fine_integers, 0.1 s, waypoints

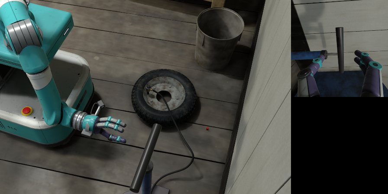R 574 -278 552, 100 -1 -1, 1 0 100, 70, tips 0 -43 123, 10 41 123, -10 42 123. Camera 807 -729 1482, -18 54 -82, 95 32 0
57387,-27807,55190,12208,12060,12023,6976,0,-4279,12254,967,4111,12346,-967,4163,12344

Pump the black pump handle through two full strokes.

55793,-27776,55209,12077,12074,12168,6952,0,-4302,12251,967,4143,12345,-967,4195,12343
